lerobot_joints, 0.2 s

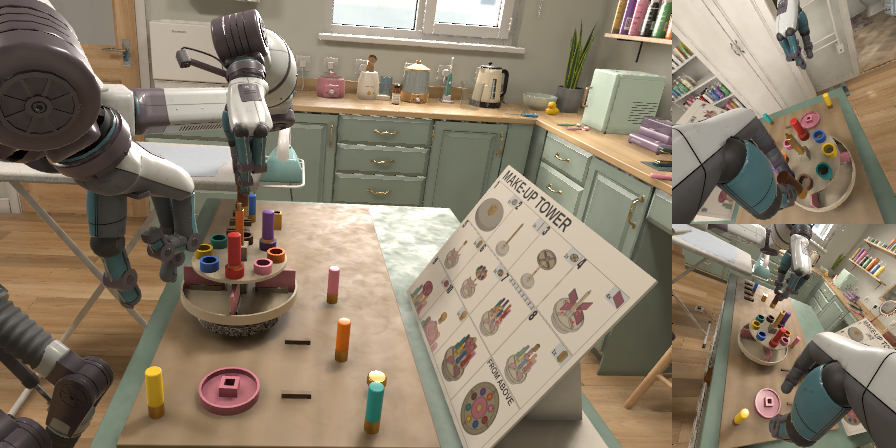R joints 133 72 -74 109 122 -81 -35, 621 -307 1062, 0 0 -100, 22 97 0, 20, tips 21 30 154, 23 86 155, 9 55 93. L joints 123 47 -58 127 89 -81 28, 582 44 1056, 0 -1 -100, -60 80 -1, 6, tips 21 -38 153, 24 -73 155, 9 -56 79. Torso joints 282. Camera 907 -739 1343, -19 90 -39, 97 23 7
{"right_j1.pos": 133.3, "right_j2.pos": 72.1, "right_j3.pos": -73.8, "right_j4.pos": 109.1, "right_j5.pos": 122.2, "right_j6.pos": -80.9, "right_j7.pos": -35.4, "right_grip.pos": 17, "right_thumb_x.pos": 20.9, "right_thumb_y.pos": 29.9, "right_thumb_z.pos": 153.7, "right_index_x.pos": 22.6, "right_index_y.pos": 85.8, "right_index_z.pos": 154.9, "right_middle_x.pos": 8.9, "right_middle_y.pos": 54.6, "right_middle_z.pos": 92.7, "left_j1.pos": 122.6, "left_j2.pos": 47.4, "left_j3.pos": -58.4, "left_j4.pos": 127.4, "left_j5.pos": 89.0, "left_j6.pos": -80.9, "left_j7.pos": 27.9, "left_grip.pos": 5, "left_thumb_x.pos": 21.3, "left_thumb_y.pos": -38.3, "left_thumb_z.pos": 152.6, "left_index_x.pos": 24.3, "left_index_y.pos": -72.8, "left_index_z.pos": 154.8, "left_middle_x.pos": 8.9, "left_middle_y.pos": -56.0, "left_middle_z.pos": 78.6, "t1.pos": 281.8}

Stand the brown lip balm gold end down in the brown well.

{"right_j1.pos": 133.2, "right_j2.pos": 72.1, "right_j3.pos": -73.9, "right_j4.pos": 109.3, "right_j5.pos": 122.1, "right_j6.pos": -80.7, "right_j7.pos": -35.3, "right_grip.pos": 17, "right_thumb_x.pos": 21.0, "right_thumb_y.pos": 30.4, "right_thumb_z.pos": 153.2, "right_index_x.pos": 22.5, "right_index_y.pos": 85.9, "right_index_z.pos": 154.9, "right_middle_x.pos": 8.9, "right_middle_y.pos": 54.6, "right_middle_z.pos": 92.8, "left_j1.pos": 123.1, "left_j2.pos": 44.9, "left_j3.pos": -60.5, "left_j4.pos": 126.2, "left_j5.pos": 86.0, "left_j6.pos": -80.3, "left_j7.pos": 29.8, "left_grip.pos": 0, "left_thumb_x.pos": 23.1, "left_thumb_y.pos": -48.0, "left_thumb_z.pos": 149.9, "left_index_x.pos": 26.0, "left_index_y.pos": -62.9, "left_index_z.pos": 151.8, "left_middle_x.pos": 8.9, "left_middle_y.pos": -56.1, "left_middle_z.pos": 78.7, "t1.pos": 282.6}
